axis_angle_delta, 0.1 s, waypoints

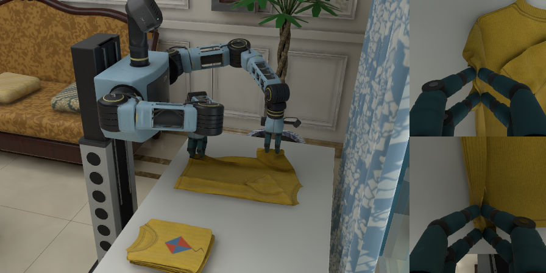R 225 99 804, 0 0 -100, -1 -100 0, 0, tips 18 -3 131, 19 9 131, -19 14 131, -19 -1 131. L 508 118 859, 0 0 -100, 3 -100 0, 0, tips 19 7 131, 19 -9 132, -19 -3 131, -19 11 130. Base. Camera 637 -1226 1623, -25 85 -47, 96 28 0

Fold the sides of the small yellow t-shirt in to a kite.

right position: -0.1 -1.5 0.1; rotation: -1.00 -0.02 0.03 0.6; gripper: 0.1; thumb: 0.0 2.9 -2.1; index: 0.0 -4.2 -3.3; middle: 0.0 -4.2 -3.0; ring: 0.0 3.9 -3.6
left position: 0.0 -4.5 0.1; rotation: 0.00 0.04 -1.00 6.4; gripper: 0.1; thumb: 0.0 -3.0 -2.1; index: 0.0 4.3 -3.6; middle: 0.0 3.8 -3.5; ring: 0.0 -4.1 -3.2
base: 0.0 0.1 0.0
